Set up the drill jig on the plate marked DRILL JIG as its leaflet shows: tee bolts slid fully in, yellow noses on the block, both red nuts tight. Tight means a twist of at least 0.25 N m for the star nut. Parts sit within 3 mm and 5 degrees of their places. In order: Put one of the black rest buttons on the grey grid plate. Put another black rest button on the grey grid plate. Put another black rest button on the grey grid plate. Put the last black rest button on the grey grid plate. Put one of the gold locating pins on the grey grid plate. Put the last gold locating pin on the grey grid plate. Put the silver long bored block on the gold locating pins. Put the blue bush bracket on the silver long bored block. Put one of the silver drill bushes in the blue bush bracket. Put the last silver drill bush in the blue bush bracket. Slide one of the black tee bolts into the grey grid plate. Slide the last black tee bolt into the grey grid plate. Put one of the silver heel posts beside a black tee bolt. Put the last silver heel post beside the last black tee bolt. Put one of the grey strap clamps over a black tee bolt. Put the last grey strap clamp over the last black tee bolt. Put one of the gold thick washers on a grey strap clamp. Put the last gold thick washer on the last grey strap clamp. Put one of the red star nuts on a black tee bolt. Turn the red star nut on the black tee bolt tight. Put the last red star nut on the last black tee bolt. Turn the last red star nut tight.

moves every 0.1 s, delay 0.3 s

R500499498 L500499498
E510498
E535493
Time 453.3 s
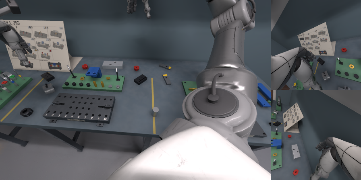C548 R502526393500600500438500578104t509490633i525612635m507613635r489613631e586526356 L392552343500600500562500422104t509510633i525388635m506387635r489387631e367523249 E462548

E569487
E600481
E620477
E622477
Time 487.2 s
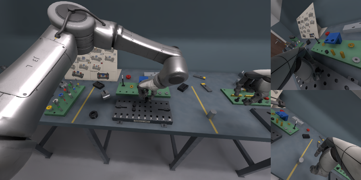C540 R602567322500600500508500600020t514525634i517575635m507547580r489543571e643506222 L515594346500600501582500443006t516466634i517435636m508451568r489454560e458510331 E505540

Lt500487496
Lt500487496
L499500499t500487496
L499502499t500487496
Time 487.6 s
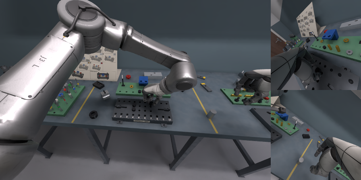C540 R602566322500600500508500600020t514525634i517575635m507547580r489543571e643506222 L519596342500600500582500443006t516466634i517435636m508451568r489454560e464510329 E505540

L498504499t500488496
L498504500t499488496
L499503499t499488497
Lt499487497
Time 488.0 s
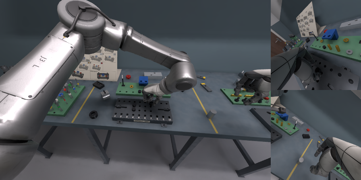C540 R602566322500600500508500600020t514525634i517575635m507547580r489543571e643506222 L519597342500600500582500443006t516466634i517435636m508451568r489454560e464510330 E505540

L499501499t499487497
Lt499487496
L499502499t499487496
L499502499t499487496
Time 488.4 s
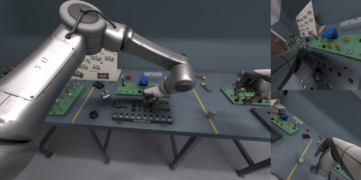C540 R602566322500600500508500600020t514525634i517575635m507547580r489543571e643506222 L519598342500600500582500443006t516466634i517435636m508451568r489454560e464511330 E505540

L499503499t499487496
L499504499t499487496
L499504499499500499500t499487496
L498504500t499487496
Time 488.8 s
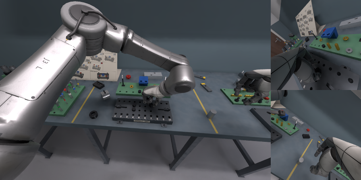C540 R602566322500600500508500600020t514525634i517575635m507547580r489543571e643506222 L519599343500600500582500443006t516466634i517435636m508451568r489454560e464512330 E505540

L498503500t499487496
Lt499487496
L499499499t499487496
Lt499487496
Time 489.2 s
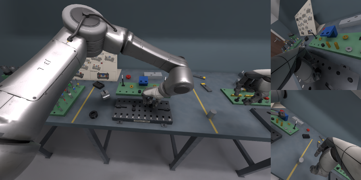C540 R602566322500600500508500600020t514525634i517575635m507547580r489543571e643506222 L519601343501600499582499443006t516466634i517435635m508451568r489454560e464513331 E505540

Lt499487496
Lt499487496
Lt499487496
Lt499487496
Lt499493498i501506498
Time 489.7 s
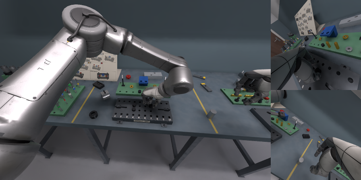C540 R602566322500600500508500600020t514525634i517575635m507547580r489543571e643506222 L519601343501600499582499443006t516466634i517435635m508451568r489454560e464513331 E505540

Lt500500501i500501500
Lt500501500i500499500
hold
Lt500500499i500499500
Lt500501500i500499500
Lt499504500i499494500m500500501r500500501
Lt499506500i499492500m500500502r500502505
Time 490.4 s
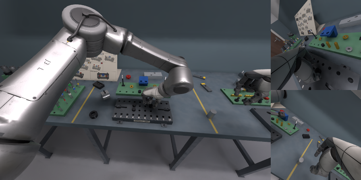C540 R602566322500600500508500600020t514525634i517575635m507547580r489543571e643506222 L519601343501600499582499443009t515468634i517434636m508451568r489454560e464513331 E505540

Lt499503500i499492500m499501507r500501506
Lt500500499i500494500m499501505r500501506
Lt500498500i500497499m499501508r500501506
Lt500499500r500501505
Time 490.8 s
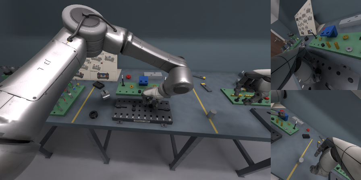C540 R602566322500600500508500600020t514525634i517575635m507547580r489543571e643506222 L519601343501600499582499443015t515471634i516429636m508451569r489454562e464513331 E505540

Li500502500m500500505
Li500503501
L499496499m500500502
L499489499i500503500
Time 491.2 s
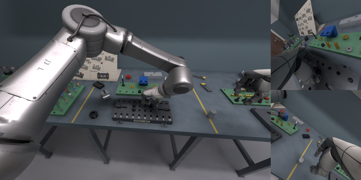C540 R602566322500600500508500600020t514525634i517575635m507547580r489543571e643506222 L519601343501600499582499443017t515472634i516424635m506453578r489456570e464513331 E505540

L496486507
L490487521
L484489535
L481491543501499500500
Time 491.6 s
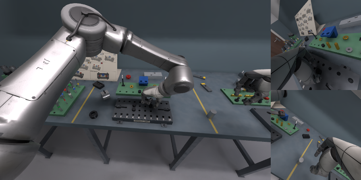C540 R602566322500600500508500600020t514525634i517575635m507547580r489543571e643506222 L519599343501600499582499443016t515472634i516427636m507453580r489456571e462511330 E505540

L480493546
L480494546501500501500
L481496541
L486501530
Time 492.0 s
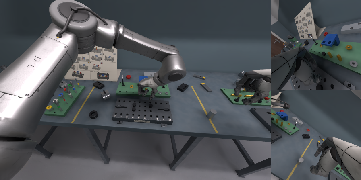C540 R602566322500600500508500600020t514525634i517575635m507547580r489543571e644506222 L513595358501600499583499444015t515472634i516427636m507453580r489456571e455511332 E505540

L491503519
L495501508
L498499501
hold
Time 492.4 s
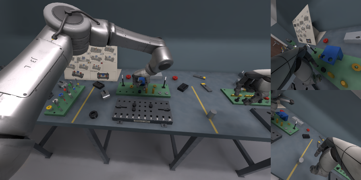C540 R602566322500600500508500600020t514525634i517575635m507547580r489543571e643506222 L507594373500600499583500444015t515472634i516427636m507453580r489456571e452512333 E505540

hold
L499506499501500500500
L499514499
L499518498
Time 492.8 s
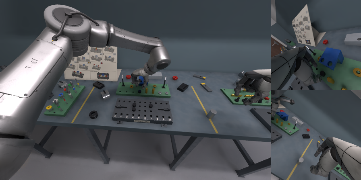C540 R602566322500600500508500600020t514525634i517575635m507547580r489543571e643506222 L506594375500600500583500444015t515472634i516427636m507453580r489456571e451513333 E505540

L499518498
L499515499
L499510499
L499505499
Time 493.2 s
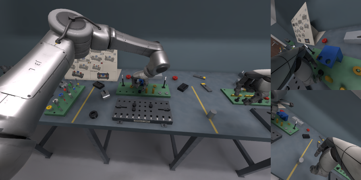C540 R602566322500600500508500600020t514525634i517575635m507547580r489543571e643506222 L506600375500600501583501444015t515472634i516427636m507453580r489456571e452517334 E505540

hold
hold
Lt501497500i500504500
Lt501495500i500505500
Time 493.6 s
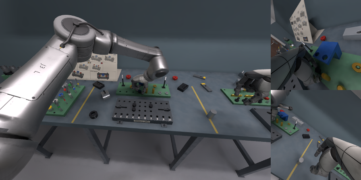C540 R602566322500600500508500600020t514525634i517575635m507547580r489543571e643506222 L506604375500600501583501444015t515472634i516427636m507453580r489456571e453519335 E505540

Li500506500
Lt501496500i501506500
Lt501496500i501506500
Lt501496500i501507500
Lt500498500i500505499
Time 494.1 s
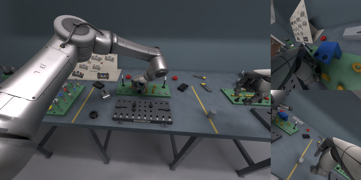C540 R602566322500600500508500600020t514525634i517575635m507547580r489543571e643506222 L506604375500600501583501444009t516467634i516431636m507453580r489456571e453519335 E505540

Lt500494498i501509497m500500498r500500499
Lt501489496i502513495m500500496r500500497
Lt501487496i502514495
Lt501486496m500500497r500500497
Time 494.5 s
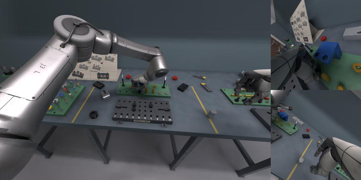C540 R602566322500600500508500600020t514525634i517575635m507547580r489543571e643506222 L506604375500600501583501444007t516466635i517433637m507453580r489456571e453519335 E505540

Lt501486496i502514496m500500497r500500497
Lt501486496m500500497r500500497
Lt501487496m500500497r500500497
Lt501487496m500500497r500499497
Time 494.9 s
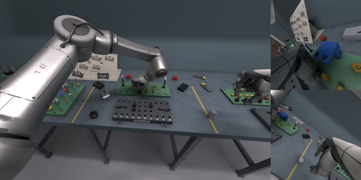C540 R602566322500600500508500600020t514525634i517575635m507547580r489543571e643506222 L506604375500600501583501444005t516465634i517435636m507453576r489456568e453519335 E505540

L499498499t501487496m500500497r500499497
L499493499t501487496m500500497r500499497
L499487499t501487496m500500497
L499481498t501487496m500499497r500499498
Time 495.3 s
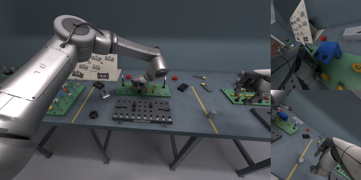C540 R602566322500600500508500600020t514525634i517575635m507547580r489543571e643506222 L506604375500600501583501444005t516465634i517435636m507453573r489456564e453519335 E505540

L502478491t501487496
L506477479t501487496r500499499
L510480466t501487496
L513485457t501487496
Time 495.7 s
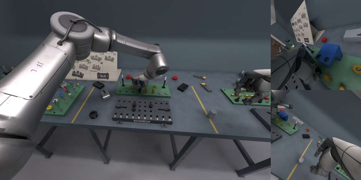C540 R602566322500600500508500600020t514525634i517575635m507547580r489543571e643506221 L506600375500600501583501444006t516465634i517435636m507452569r489455561e452516334 E505540

L514491452499500500500t501487496
L514495451t501487496
L515498451t501487496e519493494
L515501452t501487496
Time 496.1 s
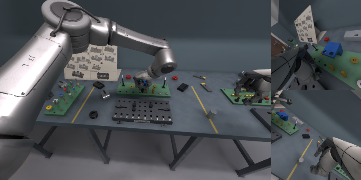C540 R602566322500600500508500600020t514525634i517575635m507547580r489543571e643506222 L511592360500600501583501444006t516465634i517435636m507451568r489454560e454509331 E505540

L512507459499500500500t501487496
L508514472t501487496
L503514485t500487496
L500507494t500487496
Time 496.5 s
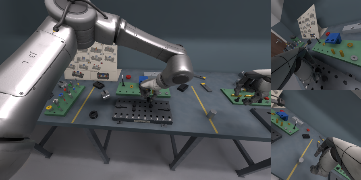C540 R602566322500600500508500600020t514525634i517575635m507547580r489543571e643506222 L517591342500600501583500443006t516465634i517435636m507451568r489454560e460506329 E505540

Lt500487496
Lt500487496
Lt500487496
L499501500t500487496
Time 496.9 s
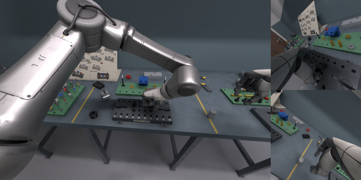C540 R602567322500600500508500600020t514525634i517575635m507547580r489543571e643506222 L519596335500600500582500443006t516465634i517435636m507451568r489454560e464509329 E505540

L499503500t500487496
L499504500t500487496
L499503499t500487496
L499502499t500487496
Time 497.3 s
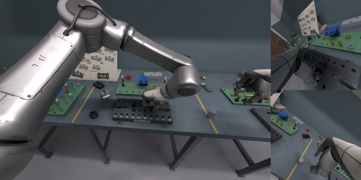C540 R602566322500600500508500600020t514525634i517575635m507547580r489543571e643506222 L519596335500600500582500443006t516465634i517435636m507451568r489454560e464509329 E505540

L499502499t500487496
Lt500487496
L499501499t500487496
L499502499t500487496
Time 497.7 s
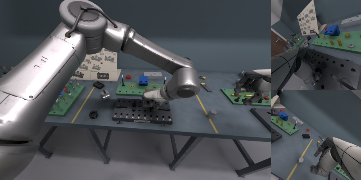C540 R602567322500600500508500600020t514525634i517575635m507547580r489543571e643506222 L519598335500600500582500443006t516465634i517435636m507451568r489454560e465510329 E505540

L499502499t500487496
L499503499501500500500t500487496
L499504499t500487496
L499504499501500500500t500487496
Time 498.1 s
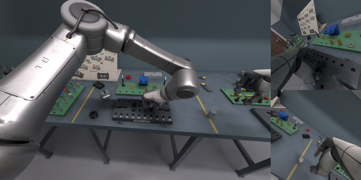C540 R602566322500600500508500600020t514525634i517575635m507547580r489543571e643506222 L519599335500600500582500443006t516465634i517435636m507451568r489454560e465511330 E505540

L499504499501500500500t500487496
L499503498t500487496
Lt500487496
L499499499t500487496
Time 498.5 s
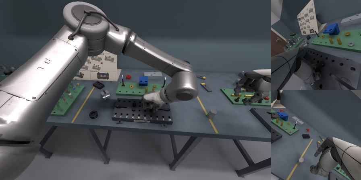C540 R602567322500600500508500600020t514525634i517575635m507547580r489543571e643506222 L519601335500600501583500443006t516465634i517435636m507451568r489454560e466512330 E505540

Lt500487496i502514495
Lt500487496
Lt500487496
Lt500487496
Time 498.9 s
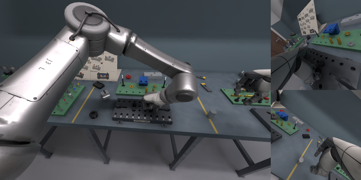C540 R602567322500600500508500600020t514525634i517575635m507547580r489543571e643506222 L519601335500600502582501443006t516465634i517435636m507451568r489454560e466512330 E505540

Lt500487496
Lt500493498i501508498
Lt500499500i500501500
Lt500501500i500499500
hold
Lt500501500i500499500
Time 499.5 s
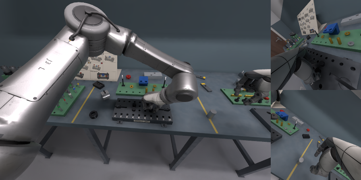C540 R602566322500600500508500600020t514525634i517575635m507547580r489543571e643506222 L519601335500600501582501443006t516466634i517435636m507451568r489454560e466512330 E505540

hold
Lt499504500i499496500
Lt499505500i499493499m500502504r500502505
Li499493499m500503505
Lt500501500i500497500m500500506r500501506
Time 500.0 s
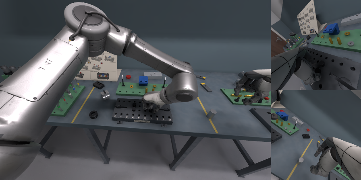C540 R602566322500600500508500600020t514525634i517575635m507547580r489543571e643506222 L519601335500600501582501443009t516468634i517433636m507451568r489454560e466512330 E505540

Lm500500504r500501506
Li500502500r500501506
Lm500500502
Lm500500502
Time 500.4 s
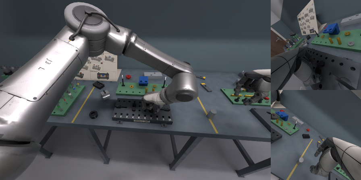C540 R602567322500600500508500600020t514525634i517575635m507547580r489543571e643506222 L519601335500600501582501443016t515472634i516426636m507453573r489456566e466512330 E505540

Lm500500502r500500501
Lm500500502
L499496499m500500502
L499490499m500500502
L491484499500501500500m500500502
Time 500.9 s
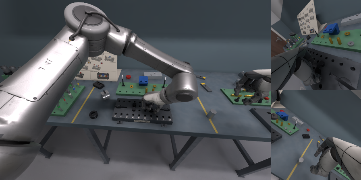C540 R602567322500600500508500600020t514525634i517575635m507547580r489543571e643506222 L519601335500600501582501443015t515472634i516427635m507454577r489457571e466512330 E505540

L475482500500502500500m500499502
R494500501t501503500i500498500 L463483501500503500500
R485503507500501500500t501505500i500496500 L459485501500503500500
R480505513500503500500t501505500e532584555 L459487501500502500500
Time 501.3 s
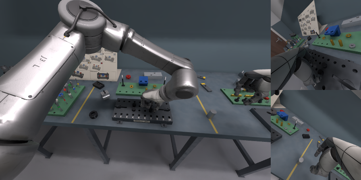C540 R602567322500600500508500600020t514525634i517575635m507547580r489543571e643506222 L516597335500600502582501443015t515472634i516427635m507454579r489457571e464510329 E505540

R475509520500505500500t500505499i500495499 L457487501499503501500
R463511525500505499500t500499500i499500500 L451485501499504501500
R454511529500505499500t500501500i500499500e487541587 L444483501500503500500
R451509529500505498500t501512497i502488497m500500498r500500498 L443483501500503500500
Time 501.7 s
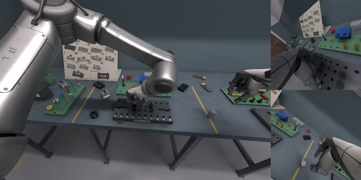C540 R597568326499600501511500599013t515530634i517572635m507547580r489543571e651524233 L500591336501600502580500439015t515472634i516427635m507453580r489457571e448503329 E505540

R453510528500506499500t500499500i500501500m500500499r500500499 L444483500499504501500
R455512528500506499500t500502500i500498500m500500501 L447484500499504501500e443491475
R456512529501506499500t499494502i498506502r500500501e465512561 L447484501500504501500
R456512529501506500500m500500501e464501553 L447483501500504501500
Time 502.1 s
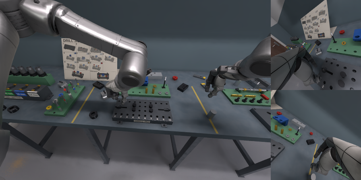C540 R577574340500600500520500598002t516537632i518564634m507547579r489543570e646546274 L475583336501600501575500434015t515472634i516427635m507453580r489457571e417497322 E505540

R455512529501506500500e463496548 L445483500500503501500
R455511529501505500500e460493543 L445484500500503501500
R456511529501505500500e459492540 L446483501500504500500
R457513529501506500500e457491537 L447484501500504500500
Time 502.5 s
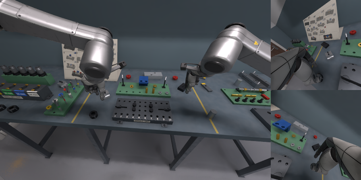C540 R561578351500600500528500596011t515532634i516570636m507547580r489543571e634548292 L455577337501600501572500430015t515472634i516427635m507453580r489457571e398494311 E505540

R457512529501506500500 L447483501500503501500
R458512529501506500500 L448483501500503501500
R465514524501505500500 L454486500500503501500
R474514517501503500500 L463488500500503501500
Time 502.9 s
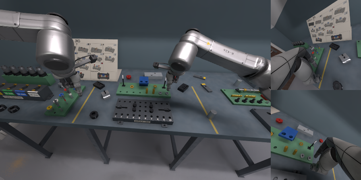C540 R543585363500600500536500593011t515531634i516570636m507547580r489543571e618546309 L433571337501600500568500426015t515472634i516427635m507453580r489457571e374499290 E505540

R486510510 L479492499
R496504504501501501500 L493496499
R502500500
hold
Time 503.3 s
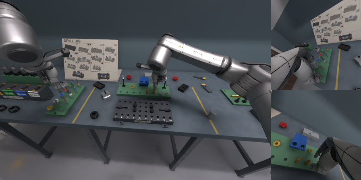C540 R529591373501600499541500591011t515531634i516570636m507547580r489543571e602548319 L415566338500600500564500423015t515472634i516427635m507453580r489457571e360507270 E505540

hold
hold
hold
L503498498
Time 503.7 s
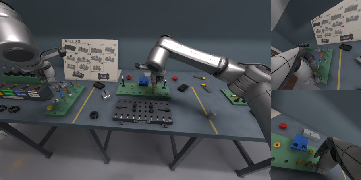C540 R528591373500600500542500591011t515531634i516570636m507547580r489543571e600548320 L414566338500600500564500423015t515472634i516427635m507453580r489457571e359508268 E505540

hold
hold
L501499499
hold
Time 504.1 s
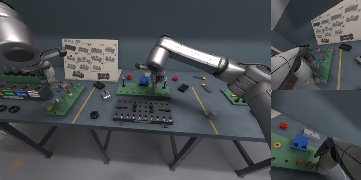C540 R528591373500600500542500591011t515531634i516570636m507547580r489543571e600548320 L414566338500600500564500423015t515472634i516427635m507453580r489457571e359507269 E505540

R501501499
R501508499
R501515499
R501518499
R501518499
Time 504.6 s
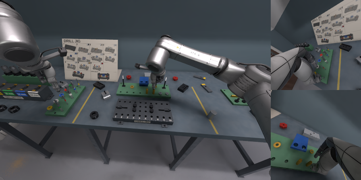C540 R528593373500600500542500591011t515531634i516570636m507547580r489543571e600549320 L414566338500600500564500423015t515472634i516427635m507453580r489457571e359507269 E505540

R501515498
R501510498
R501505499
hold
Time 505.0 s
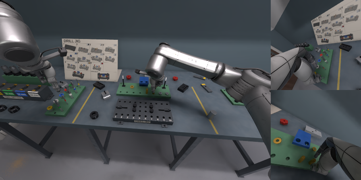C540 R528600373500600500542500591011t515531634i516570636m507547580r489543571e600552320 L414566338500600500564500423015t515472634i516427635m507453580r489457571e359507269 E505540

hold
Rt501503500i501497500
Rt501506500i501494500
hold
Rt501505500i500494500
